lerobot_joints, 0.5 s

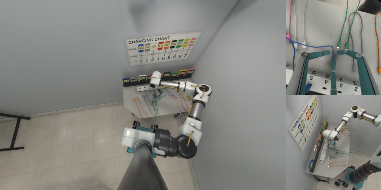R joints 82 24 -105 105 88 -85 -12, 454 -53 31, -21 -15 -97, -9 99 -13, 30, tips 0 -20 200, 18 11 199, -19 13 201. Torso joints 449. Base. Camera 35 5 1098, 35 7 -93, 20 -98 0
{"j1.pos": 81.7, "j2.pos": 24.4, "j3.pos": -104.8, "j4.pos": 105.4, "j5.pos": 88.2, "j6.pos": -84.8, "j7.pos": -12.5, "grip.pos": 17, "thumb_x.pos": 0.0, "thumb_y.pos": -20.3, "thumb_z.pos": 199.6, "index_x.pos": 17.9, "index_y.pos": 10.5, "index_z.pos": 199.5, "middle_x.pos": -19.1, "middle_y.pos": 12.5, "middle_z.pos": 200.7, "t1.pos": 449.3, "forward.pos": 0.0, "left.pos": 0.0, "turn_left.pos": 0.0}

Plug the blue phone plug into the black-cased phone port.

{"j1.pos": 81.5, "j2.pos": 24.9, "j3.pos": -104.9, "j4.pos": 104.8, "j5.pos": 88.0, "j6.pos": -84.7, "j7.pos": -13.5, "grip.pos": 16, "thumb_x.pos": 0.0, "thumb_y.pos": -20.4, "thumb_z.pos": 199.6, "index_x.pos": 17.9, "index_y.pos": 10.6, "index_z.pos": 199.5, "middle_x.pos": -17.6, "middle_y.pos": 10.5, "middle_z.pos": 199.7, "t1.pos": 449.3, "forward.pos": 0.0, "left.pos": 0.1, "turn_left.pos": 0.0}
